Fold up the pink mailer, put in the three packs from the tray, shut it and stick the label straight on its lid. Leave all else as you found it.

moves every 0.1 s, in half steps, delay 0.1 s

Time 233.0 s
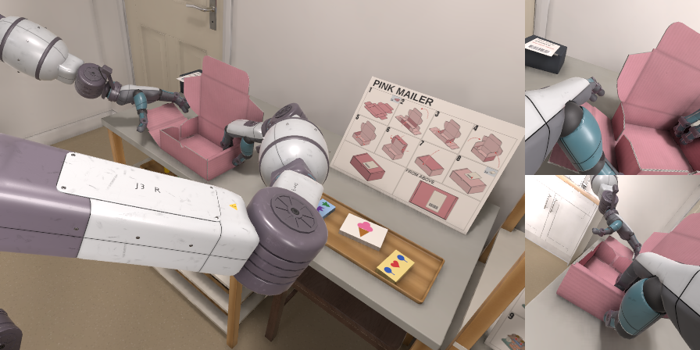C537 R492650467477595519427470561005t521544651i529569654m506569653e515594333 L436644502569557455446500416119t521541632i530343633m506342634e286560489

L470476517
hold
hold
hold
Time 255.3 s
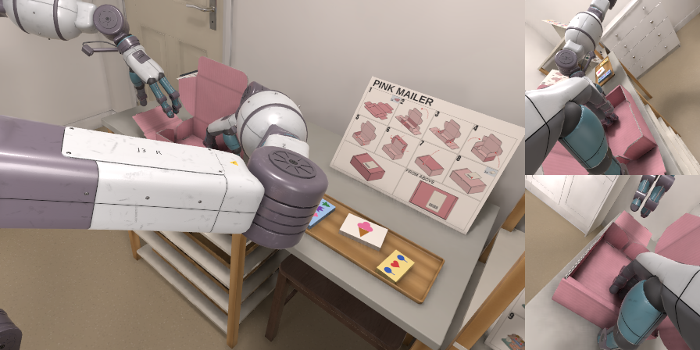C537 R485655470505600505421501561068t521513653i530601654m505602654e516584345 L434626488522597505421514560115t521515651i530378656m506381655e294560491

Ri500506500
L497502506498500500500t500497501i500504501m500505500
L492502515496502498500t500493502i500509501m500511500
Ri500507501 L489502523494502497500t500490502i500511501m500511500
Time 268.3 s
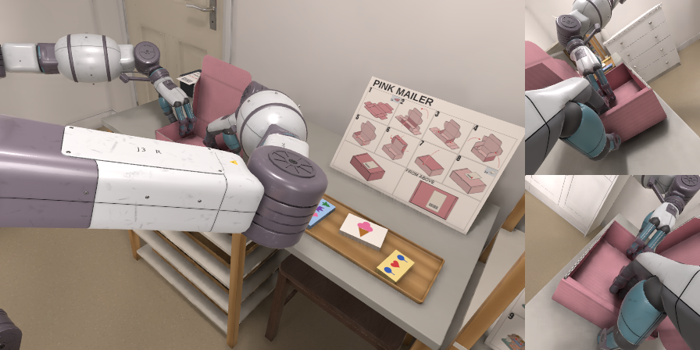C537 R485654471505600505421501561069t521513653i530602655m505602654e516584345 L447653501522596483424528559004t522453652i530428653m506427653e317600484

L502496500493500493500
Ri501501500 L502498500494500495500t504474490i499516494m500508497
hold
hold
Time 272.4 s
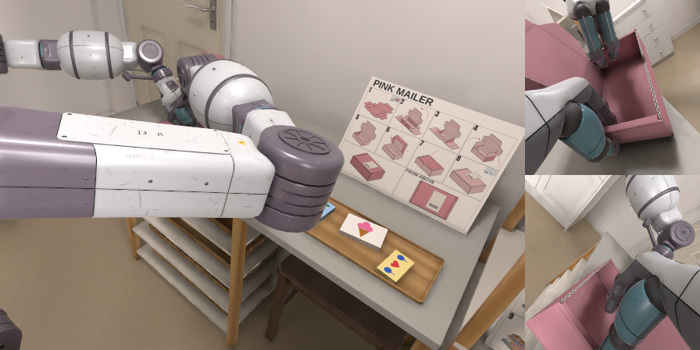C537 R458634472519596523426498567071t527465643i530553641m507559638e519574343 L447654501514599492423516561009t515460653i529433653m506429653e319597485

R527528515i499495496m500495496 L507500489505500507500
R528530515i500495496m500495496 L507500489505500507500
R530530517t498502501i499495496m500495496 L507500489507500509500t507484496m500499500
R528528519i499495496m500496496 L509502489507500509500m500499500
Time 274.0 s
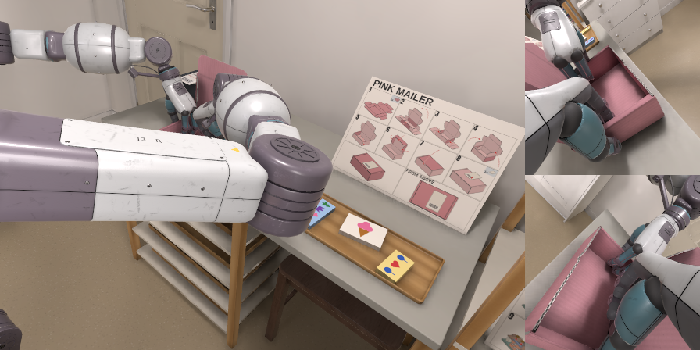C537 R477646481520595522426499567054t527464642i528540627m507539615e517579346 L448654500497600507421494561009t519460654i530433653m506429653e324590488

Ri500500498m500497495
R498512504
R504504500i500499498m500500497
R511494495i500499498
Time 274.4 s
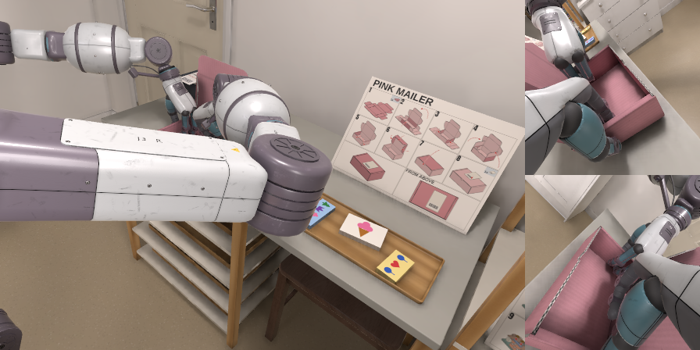C537 R477647481520595523426499567054t526463641i528539624m507535609e517579346 L448654500497600507421494561009t519460654i530433653m506429653e324590488

R515474494t500501501m500500498
R509456493i500500498m500500498e509476489 Lt503488497i500502499
R485448492500498502500 L500500496i500505498m500501500
R455452489i500500498m500501498 Lt502494499i500504499m500500501
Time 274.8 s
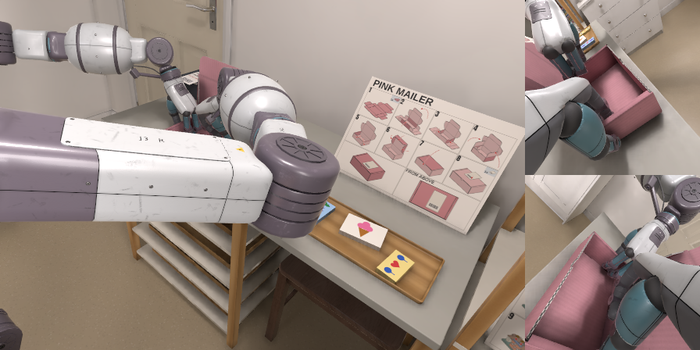C537 R479640480518595524426498567053t525464642i528539622m507536607e518577344 L449654499497600506421494562006t520455653i530429654m506428653e325590488

R429468488500498500500i500500498
R415482490500498500500i500499498m500501498 Li500505498
R408496496500496500500i500499498m500500498e491498527 Lt501493498i500506498m500501500
R411500504500496502500i500500498m500500498e488500537 Lt501495499i500504499
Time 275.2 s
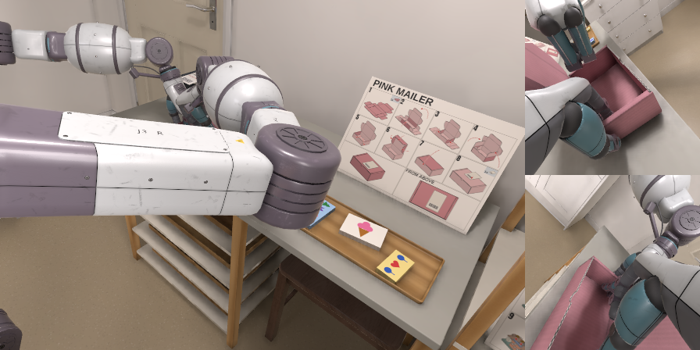C537 R463634477518596524425498566053t525464642i528538619m507537604e518574345 L449654499497600506421494562006t520455653i530429654m506428654e325590488

R425508520m500501498 Lt501496499m500500501
R439516538i500500498 Lt501495499i500505499m500501500
R454520549i500500498m500501498 Lt501493498i500506498
R462520548i500500498m500501498 Lt501496499i500504499m500500499
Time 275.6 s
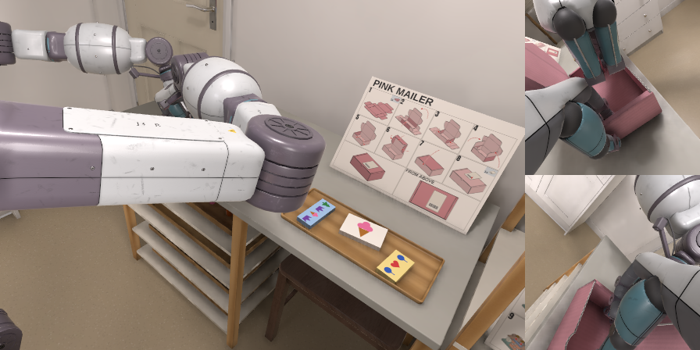C537 R449636483517596524424497565053t525464642i528538617m507538602e515575354 L449654499497600506421494562006t520455653i530429654m506428654e325590488

R479512530i500500498m500501498 Lt501495498i499505498
Ri500500498m500501498 Lt501493498m500501500
Ri500500498m500501498 Li500506498m500501500
R500502498i500500498m500501498 Lt501496499i500503499
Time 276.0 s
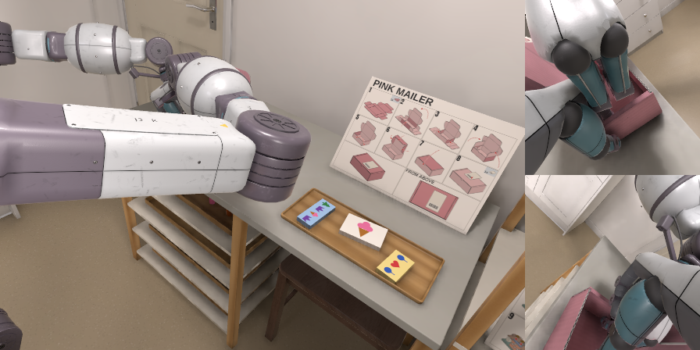C537 R445638488517596524424497565054t525464642i528538614m507539599e511578361 L449654499498600506421494562006t520455653i529429654m506429654e325590488

R500502500i500500498m500501498 Lt501495499i500504499
Ri500500498m500501498 Lt501494499i500505499
R500510502500498498500i500500498m500501498 Lt501493498i500506498
R497528506498496498500i500500498m500501498e493504509 Lt501492498i500507498m500501500
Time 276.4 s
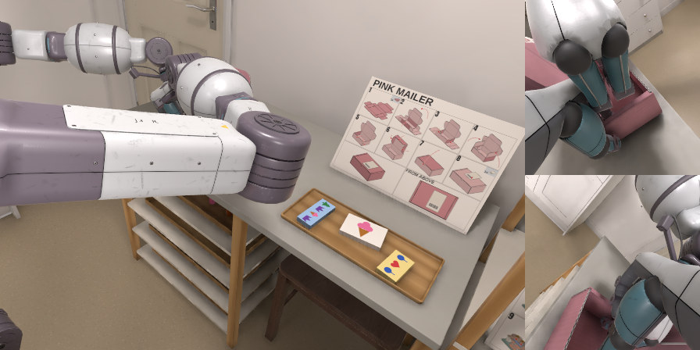C537 R445639488517596524424497564054t525464642i529538611m507540596e511578361 L449654499498600506421494562006t520455653i530429654m506429654e325590488

R495540508i500500498m500501498e491510511
R497540506i500500498m500501498
R500536502i500500498m500501498 Lt501491498i499508497m500502499
R500526500i500500498m500501498 Lt501490497i499509497
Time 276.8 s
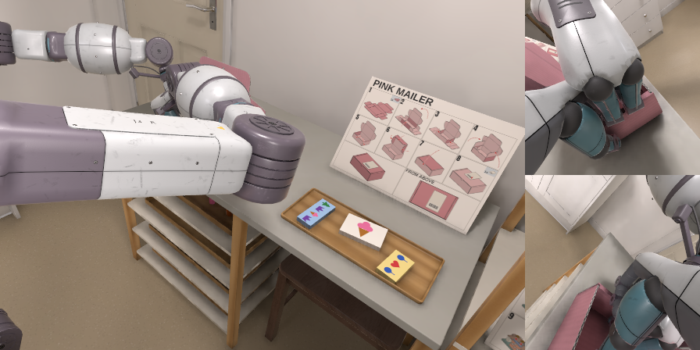C537 R444646489517596523423498563055t525464642i529538609m507541594e509580363 L449654499498600506421494562005t520455653i530430654m506429654e325590488

R500522500i499500498m500501498 Lt501489497
R502528498i500501500m500501498
R502532498m500501498 Lt501490497i500509496
Li500510496
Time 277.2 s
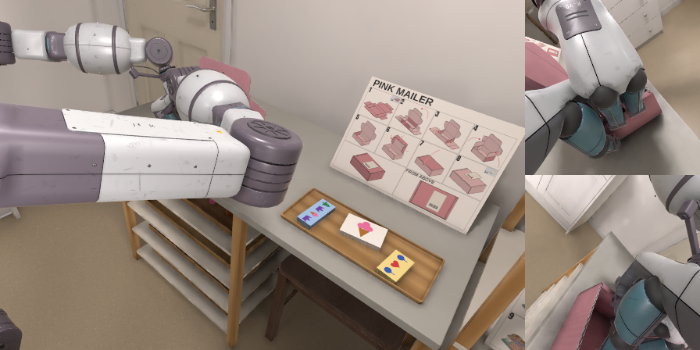C537 R444648489516596524423498563055t525464642i528536603m507543591e509582363 L449654499498600506421494561005t519455653i529429654m506429654e325590488

Rm500501498
hold
Ri500501503m500501498
R504528496 Lt501495498i500505498m500501499
R505530494m500501499 Lt499500500i500501500m500501500
R505534494m500501499 Lt500501500i500499500m500499500
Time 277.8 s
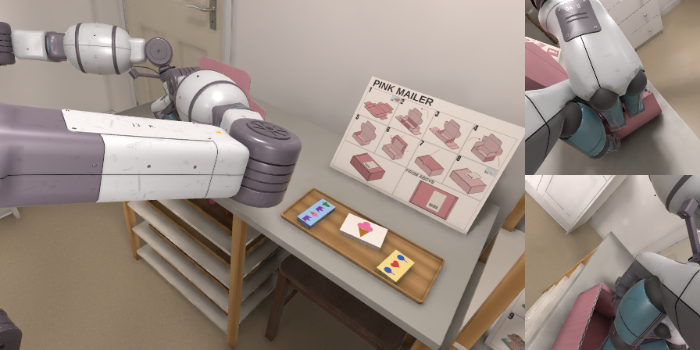C537 R444648490516596523423497563055t525464642i528535601m507545588e508582363 L449654499498600506421494561006t519455653i530429654m506429654e325590488

R507536495m500501499
R507538495i500501503m500501499 Lt500501500i500499500m500499500
R507540495m500501499 Lm500498500
R507542493 Lt500504500i500496500m500496500
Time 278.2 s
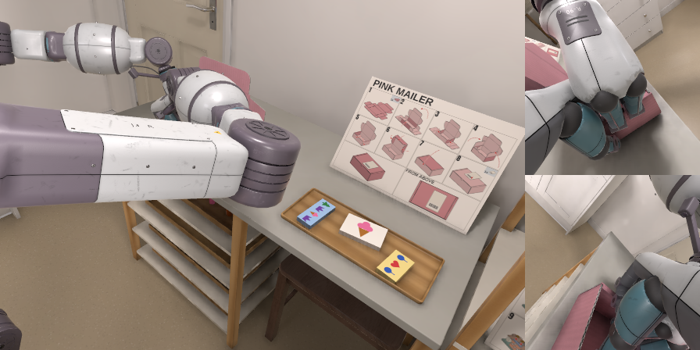C537 R443648490516596523423497563056t525464642i528535599m507546587e508583363 L449654499498600506421494562009t519456653i530427655m505427654e325590488

L504500502i500496499
L504498502m500499500
Ri500501503 Lt502502500i500499500m500499500
Li500501501
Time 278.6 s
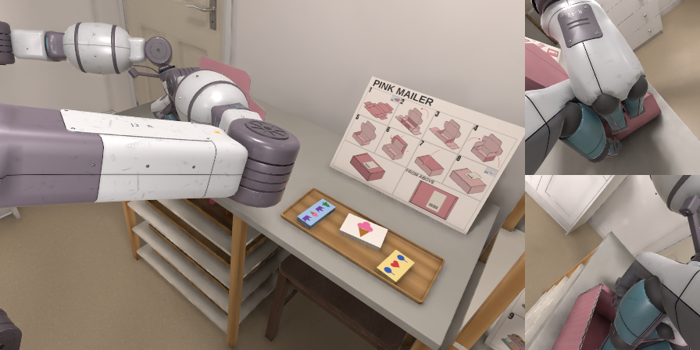C537 R443649490516596523423497564056t525464642i528534598m507546586e508583363 L449653499498600506421494562016t519460653i530423654m505424654e325590488

hold
Li500501500
hold
hold
Ri500501503
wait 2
Ri500501503 L504504502
hold
Ri500501502
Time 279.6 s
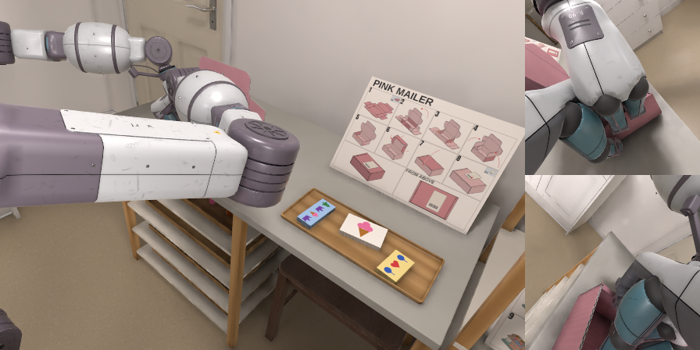C537 R443649490516596523423498564056t525464642i528535597m507546586e508583363 L449653499498600506421494562017t521461653i530424654m505423654e325590488

hold
R509536493 Lt500502500i500498500m500498500
R511516491 Lt501505500i500494500m500495500
R511494489i500500503e511486489 Lt501506500i500493500m500493500
R511470489
R511448489
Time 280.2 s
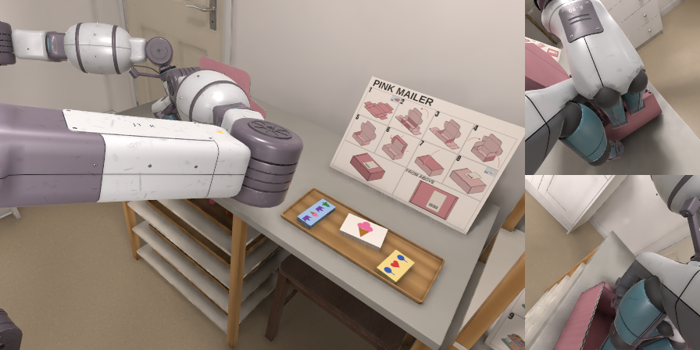C537 R445648488517596522423498564056t525464642i528535598m507546586e509582362 L449654499498600506422494562028t521466653i530418654m505418654e325590488

R519444474 Lt500501500
R531452457
R540464446
R540470448e528476443
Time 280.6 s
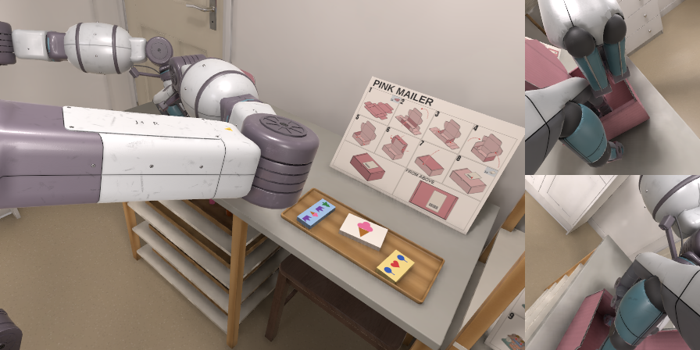C537 R449637482517596524423498563056t525464642i528535599m507546586e513577356 L449653499497600506421494562031t521467653i530417654m505416654e325590488

R526482467 Lm501501500
hold
R498504498
hold
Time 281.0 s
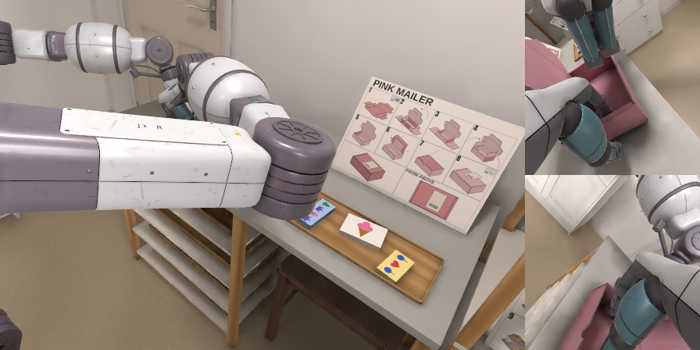C537 R454634476517596524423498563056t525464642i528535599m507546586e517573348 L449654499497600506421494562030t521467653i530417654m506416654e325590488

hold
R500500500
R500498500 L498498498
R502498500
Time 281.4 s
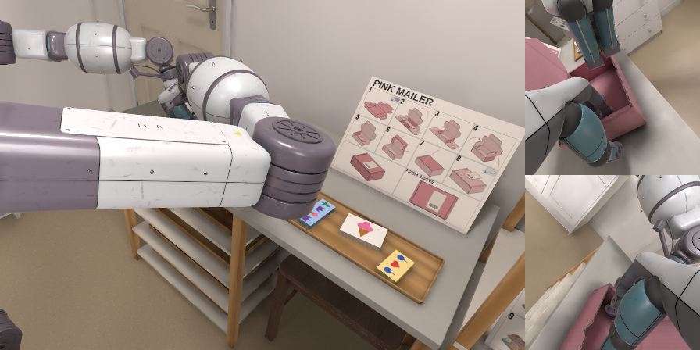C537 R454634476517596523423498563056t525464642i528535599m507546586e517573349 L449653499497600506421494562030t521467653i530417654m506416654e325590488

L498500498
hold
hold
hold
R516498500498508502500 L499498494t500503500i500497500m499497500
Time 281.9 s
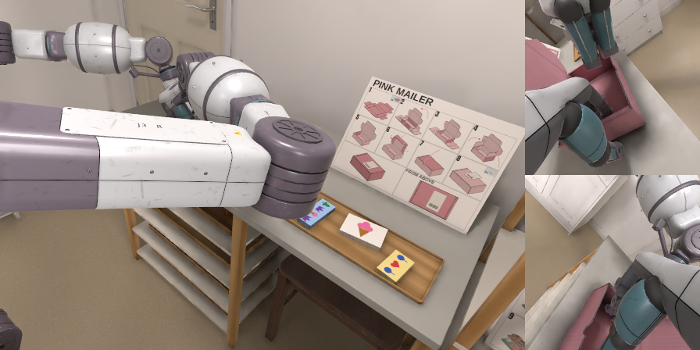C537 R454634476517596523423498563056t525464642i528535599m507546586e517573348 L449653499497600506421494562030t521467653i530417654m506416654e325590488

R536496500493514505500 L499496488t500505500i500495500m499495500
R555492498489520507500 L500486484t500505500
R563490499489522509500 L502474482
R561490499489522509500 L501446488
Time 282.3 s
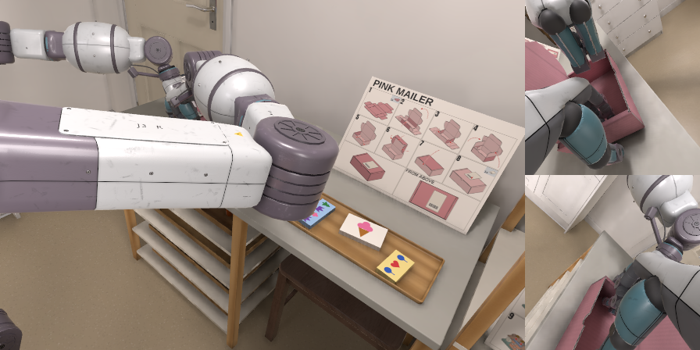C537 R460633476516597518428499570056t525464642i528535599m507546586e518573347 L449652497497600506421494562039t521472653i530412654m505412654e324589488

R550492500489520507500 L500424496
R528494499494512503500 L496406504498500498500e492460513
L487408511496496496500e479462512
Re502492500 L465432528491488487500e443480504
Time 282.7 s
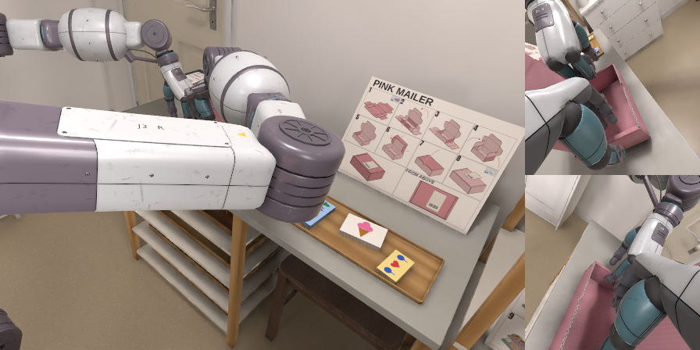C537 R470631475513599510438500578056t525464642i528535599m507546586e519571345 L449638495498600506421494562041t521473653i530412654m505412654e323584490

L443466542484482478500e412502492
R500500502 L434488553481478474500
L440494554479476475500
L454498551478474479500
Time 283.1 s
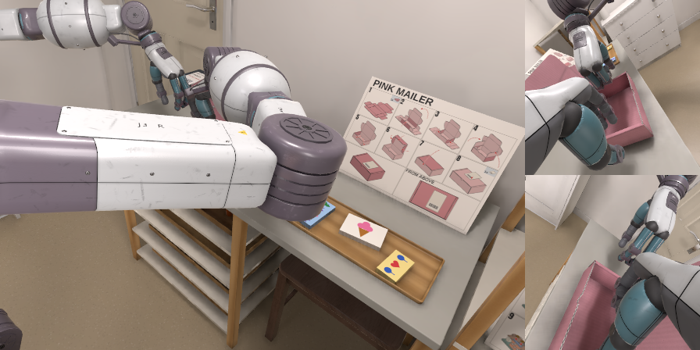C537 R470631475513599510438500578056t525464642i528535599m507546586e519570345 L440628503510599498415510552041t521473653i530412654m505411654e307582490

L467500547476474483500
L479502542473474485500
L487502541473474489500
L496502538471476491500
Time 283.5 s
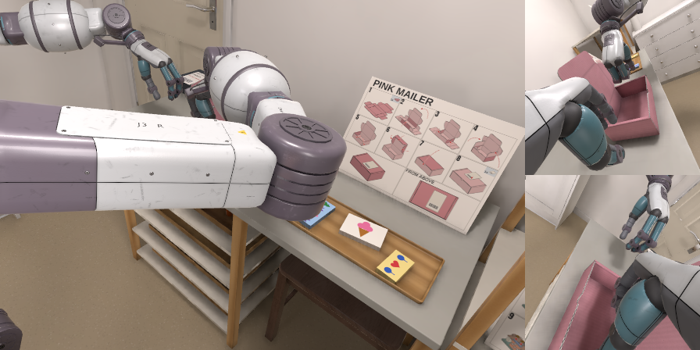C537 R470631475513599510438500579056t525464642i528535599m507546586e519570345 L433627512525596484410529533041t521473653i530412654m505411654e296586486

L500502536471476491500e495512493
L502504534471476491500
L500502536471474493500
L500502534471474493500
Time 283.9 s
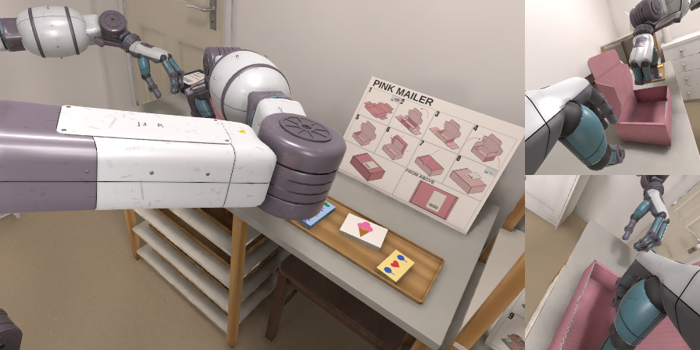C537 R470631475513599510438500578056t525464642i528535599m507546586e519570345 L433627519535589470408539510041t521473653i530412654m505411654e295589484

L500502532471476493500
L505504531470476495500
L509504531470476497500
L513506528468478500500
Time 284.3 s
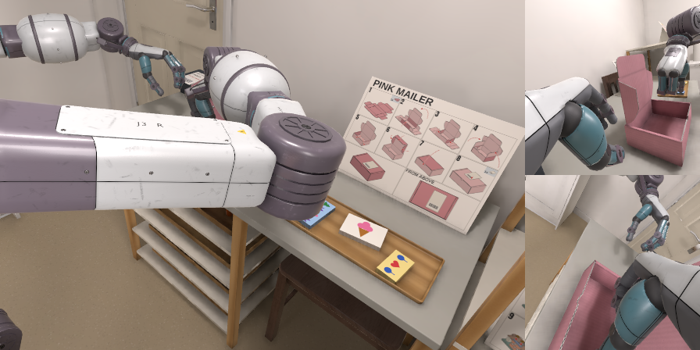C537 R470631475513599510438500578056t525464642i528535599m507546586e519570345 L434626524543581460410542488041t521473653i530412654m505411654e295593483

L517506524468482502500
L524508519467484506500e527498509
L528508515467486508500e531492511
L531508513464486512500
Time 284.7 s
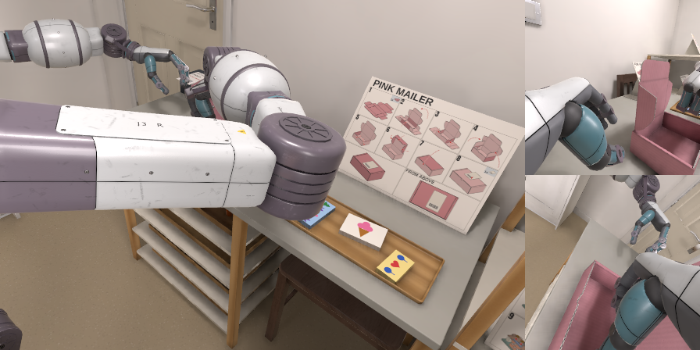C537 R470631475513599510438501578056t525464642i528535599m507546586e519570345 L438627529549569447413534464041t521473653i530412654m505411654e299594483

L533510512464488514500
L533512510466490514500
L535512510466490512500
L538512504466490512500
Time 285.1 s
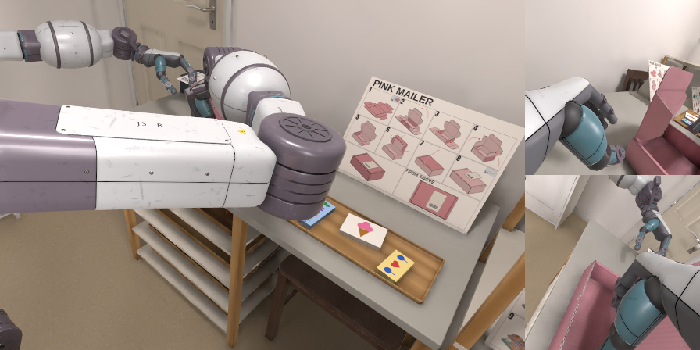C537 R470631475513599510438501578056t525464642i528535599m507546586e519570345 L444629532548558435415515450041t521473653i530412654m505411654e307593486

L541510494468492513500
L543510475479494510500
L543506460e512498501
L526502469498498502500e502496502
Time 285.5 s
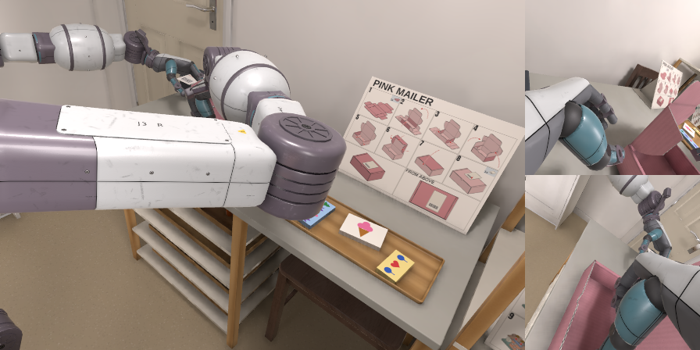C537 R470631475513599510438501578056t525464642i528535599m507546586e519570345 L452631530548547426417496444041t521473653i530412654m505411654e316594487

L509498487
L498502500500500500500
hold
hold
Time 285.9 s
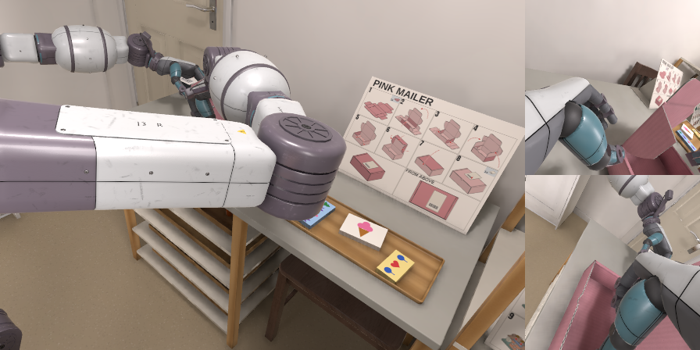C537 R470631475513599510438500578056t525464642i528535599m507546586e519570345 L456631526548547426418495444041t521473653i530412654m505411654e316593487

hold
L500500498
Rt499502501i500502509m500500508
Rt498510505i502522542m500513541
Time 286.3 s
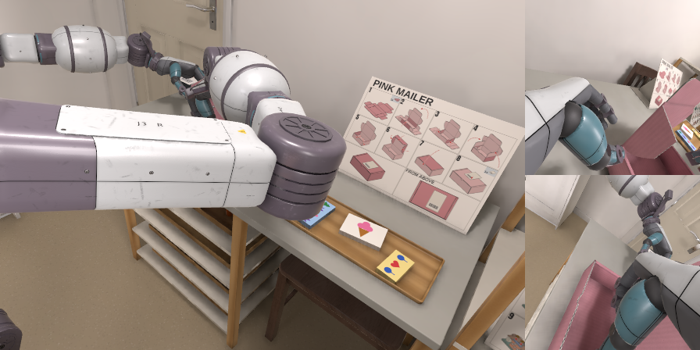C537 R470631475513599510438500578056t525464642i528535599m507546586e519570345 L456631526548547426417495444041t521473653i530412654m505411654e316593487

Rt497518508i502572557m499555565
Rt497519508i502588539m501580554
Ri500565510m500567524
Rt499506502i499529496m497533503
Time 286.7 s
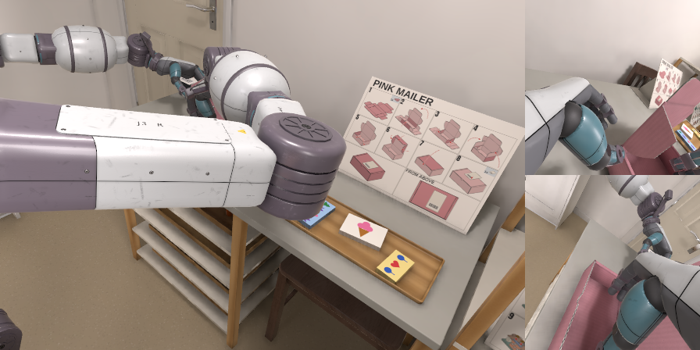C537 R470631475513599510438501578108t522483651i531612657m508609655e519570345 L456631526548547426417495444041t521473653i530412654m505411654e316593487

Rm498512499
Ri500505498
hold
Rm500501500
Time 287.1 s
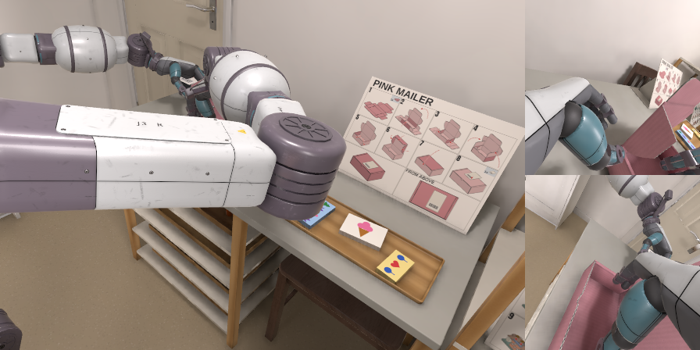C537 R470631475513599510438500578119t521486652i530627654m506630655e519570345 L456631526548547426417495444041t521473653i530412654m505411654e316593487

hold
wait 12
R505524507500502502500t500502501i500502500m500497500
R511548513
R514568518498504502500t500502501
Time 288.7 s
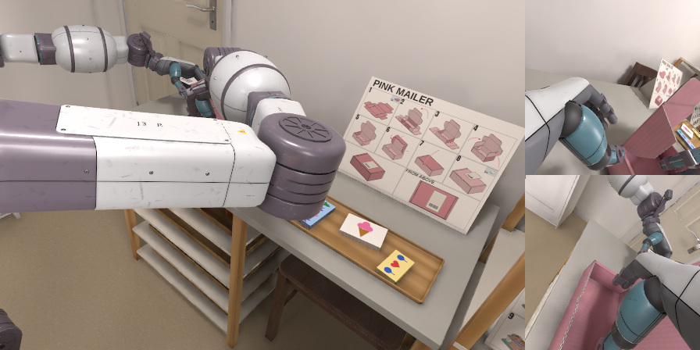C537 R471632476513599510438500579119t521487652i530626655m506630655e519571345 L456631526548547426417495444041t521473653i530412654m505411654e316593487

R516570520498504502500
R512568515
R509562511500502502500e491524507
R505548507
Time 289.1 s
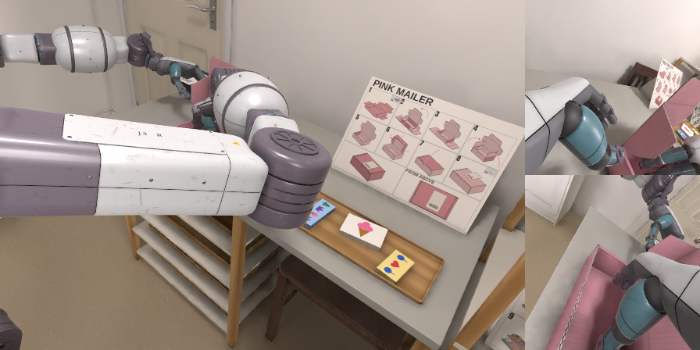C537 R474647479511599508440501580118t521489653i530627654m506628655e516578348 L456631526548547426417495444041t521473653i530412654m505411654e316593487

R504538502
R500532500
R500530500
R500520500
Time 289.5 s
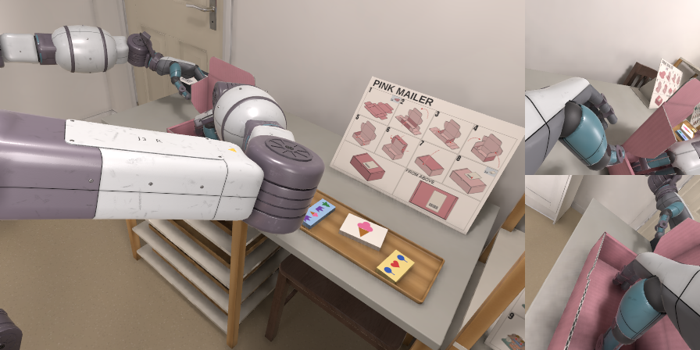C537 R474655480510599508441500581118t521489653i530627654m506628654e515582349 L456631526548547426417495444041t521473653i530412654m505411654e316593487

hold
hold
hold
Ri500501500 L512502485
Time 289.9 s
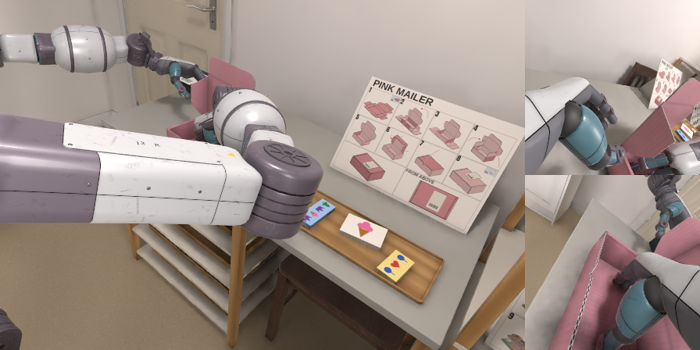C537 R474656480510599510441498580118t521489653i530627654m505627654e515583348 L456631525548547426417496444041t521473653i530412654m505411654e316593487

L522502464
Rt501501500 L525502453
Rm501501501 L525500455
L527500459e496496502
